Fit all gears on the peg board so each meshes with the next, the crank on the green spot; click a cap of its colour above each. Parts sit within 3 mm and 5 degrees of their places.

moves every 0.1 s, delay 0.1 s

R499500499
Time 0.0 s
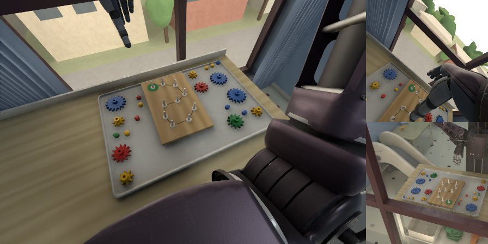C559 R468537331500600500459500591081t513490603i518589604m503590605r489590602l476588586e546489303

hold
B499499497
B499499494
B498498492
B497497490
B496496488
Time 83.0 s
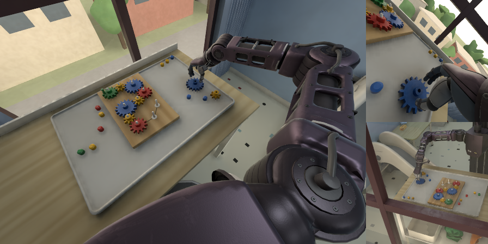C559 R516609378500600499435501576043t513511604i520567606m505567605r492534555l482533550e581552318

hold
hold
R499503499t500505501i500495500m500495500
R498507499
R498511498t500505500i500494500m500495500
R499511498t500505500i500494500m500495500
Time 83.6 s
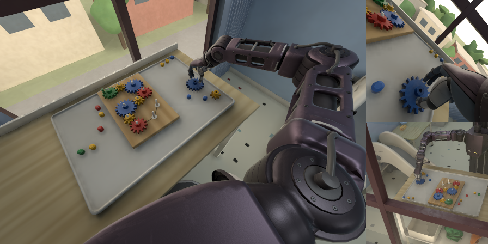C559 R515611378500600499435501576035t513515605i520563606m505563605r492534555l482533550e580553318

R499508498t499505500i500494500m500495500
R499505499i500494500m500495500
Rt500505500i500494500m500495500
Rt500505500i500494500m500495500
Rt500505500i500493500m500495500
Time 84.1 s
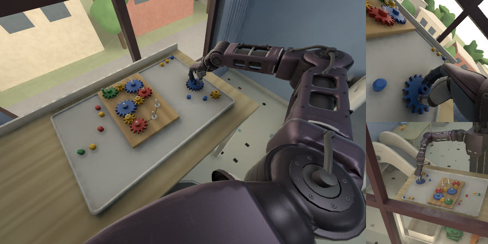C559 R515615378500600499435501576020t513522605i520554606m505555605r492534555l482533550e580554318

Rt500503500i500497500m500495500
Ri500497499m500499500
Rt501508498i499496498m500498499r500500499l500500499
Rt501512497i499494498m500497498r500500497l501500498
R498493498t501513496i498493498m500496498
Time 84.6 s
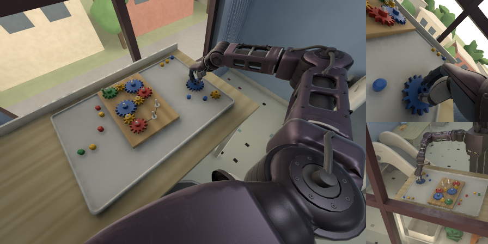C559 R515615378500600499435501576015t513524605i521551606m505552605r492534554l482533549e580554318

R496480496501498500500t501513496i498492498m500495498l501500498
R489470488501495500500r500500498l501500498e504487498
R479466475500493500500r500500498
R469470464500491500500r500500498l500500498
R464477459500490500500
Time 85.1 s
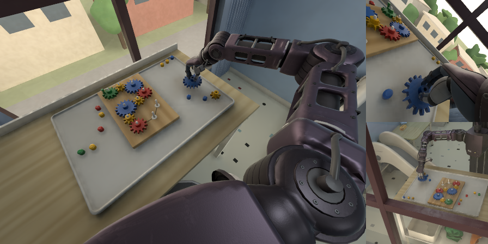C559 R509604371500600500430500571015t512525605i520551606m505552605r492534551l483533547e581551318

R461485456500490500500r500500498l500500498
R460490455499490500500
R459493454499490500500e483496511
R459496454500490500500r500501498l500501499e478494513
R459498453500490500500
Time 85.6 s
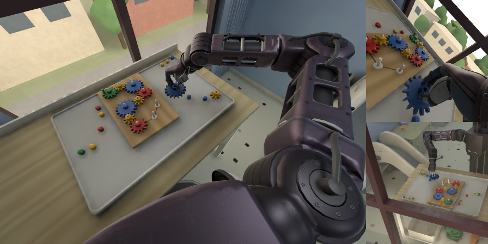C559 R488597348501600500418500557015t512525605i520551606m505552605r492534549l482533545e573548323

R459499454500490500500
R462499457499491500500
R468500463499492500500t502512497m500494498r500501499l500501499
R478500474500494500500
R489501487
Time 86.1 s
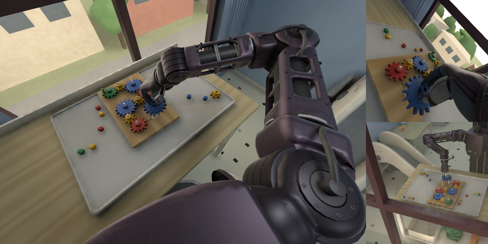C559 R472597329501600500410501544015t513524605i520551606m505552605r492535547l482535543e559548329

R496502496
R499502499
R500502499
hold
hold
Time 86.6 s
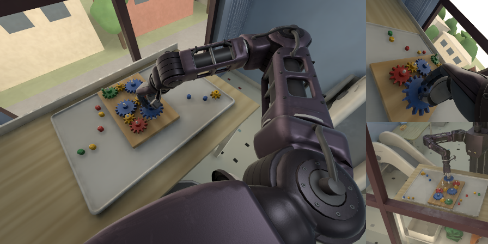C559 R471598328501600500410501544015t513524605i520551606m505552605r492536547l482535543e558548329

hold
R499501499500498500500
R499503498500497500500
R500507498
R500508499
R500507499
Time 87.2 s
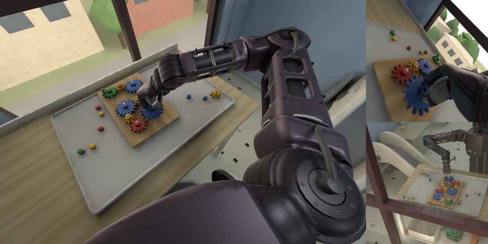C559 R471600328501600500409501541015t513524605i520551606m505552605r492536547l482535543e559549329

R499505499
hold
hold
hold
R500506499500499500500
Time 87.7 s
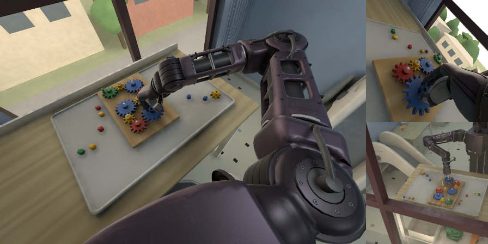C559 R471602328501600500409501541015t513524605i520551606m505552605r492536547l482535543e558551329

R500513500
R500516500
R499514499
R499510499
R499507499
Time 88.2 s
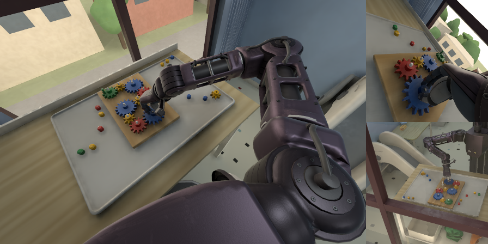C559 R471608328501600500409501540015t513524605i520551606m505552605r492536547l482535543e558554329

hold
hold
hold
Rt500506499i500496499m500498499
Rt501500500i500499500m500499500
R500499499t500498500i500502500m500502500
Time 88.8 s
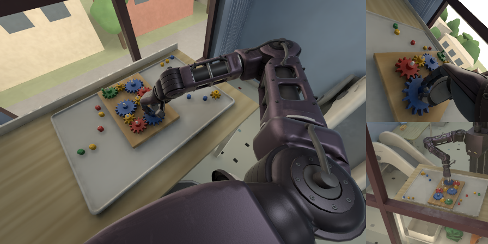C559 R471609328501600500409500540015t513523605i520551606m505552605r492536547l482535543e558555329

R500497499t500496500i500504500m500504500
R502489500t500491499i501514499m500511499r500500501l500500501e503491499
R506483502500501500500t500488499i499516499m500514500r500498503l500499503e507487498
R520486509500508500500t500493499i499512499m500511500r500499505e522490493
R536494517500515500500t500497500i499505500m500505500r500499503l501499504e536498486
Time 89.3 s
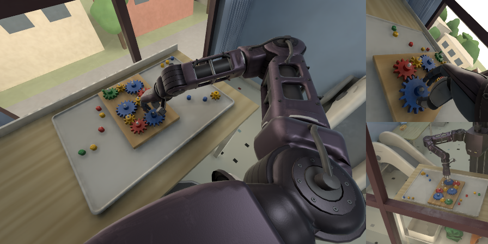C559 R475605329501600500410501544042t513512604i520566605m505566605r492534550l482534545e562552328

R547497523500519500500r500500502l500500503e543497481
R551500523500521500500i500499500r500500502
R551500523500521500500
R550499524500521500500r500500502l500500501
R550500524500521499500r500500503l501499502
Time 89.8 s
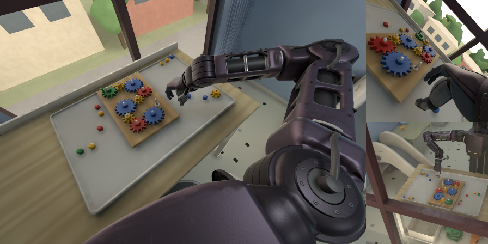C559 R496603340500600500428500569042t513512605i520567605m505567605r492534553l482534548e579550319

R551500525500522499500e529497474
R551501525501522499500
R551502525501522500500
R551503524500521500500
R549504523500521499500
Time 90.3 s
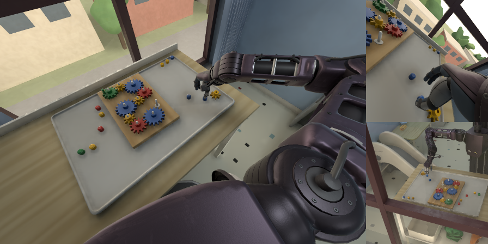C559 R525605354499600500461500592042t513512605i520567605m505567605r492534556l482533550e595551304

R542508520500519499500
R532511516500515499500
R518510509500509500500
R507506503
hold
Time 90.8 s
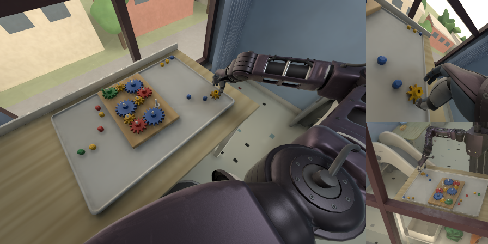C559 R538609360500600499482501598042t513512605i520567605m505567605r492534556l482533550e598552300

hold
hold
hold
R499500500
hold
R498500500
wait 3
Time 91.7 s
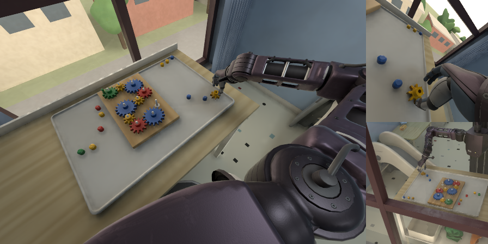C559 R538609360500600500482500598042t513512605i520567605m505567605r492534556l482533550e598552300

R499503499t500505500i500495500m500495500
R499508499
R498511500t500505500i500495500m500495500
R498511500t500505500i500495500m500495500
R499508500t500504500i500495500m500495500
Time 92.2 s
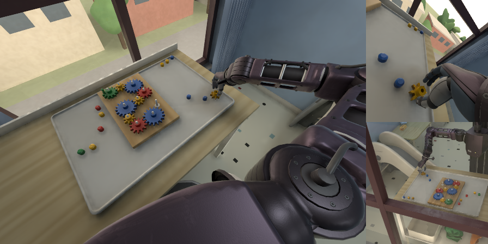C559 R538613361500600499482500598031t513517605i520561605m505561605r492534556l482533550e597553301

R499505499t500504500i500495500m500495500
R499502499t500505500i500495500m500495500
Rt500505500i500495500m500495500
Rt500505500i500495500m500495500
Rt500505500i500495500m500495500
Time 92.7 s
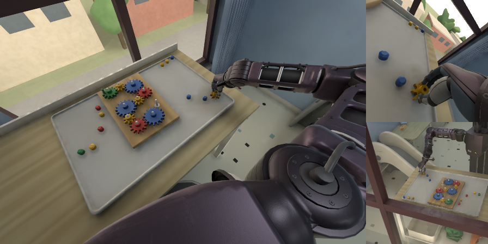C559 R538615360500600500482500598018t513523605i520553606m505553605r492534556l482533550e597553301

Rt500500499i500494500m500501500
Rt500505498i500498499m500498499r500500499
Rt501511497i499497498m500496498r500500498l500500498
R498493499500498500500t501509498i499499499m500497499r500500497
R495480498500496500500i499498499
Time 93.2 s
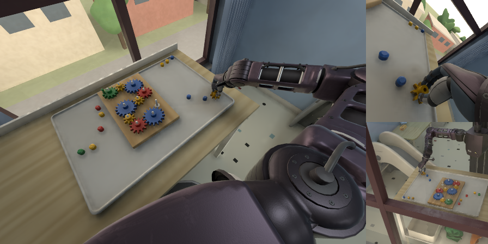C559 R538614360500600499481501598016t513524604i520552605m505553605r492534554l482533549e597553301

R484470496500492500500i499496499m500497499r500500498l500500498
R469467492500488500500r500500498
R454471488500485500500t500508498m500496498r500500498l501500498
R446478485500484500500r500500498l501501498
R442484484500483500500r499500498
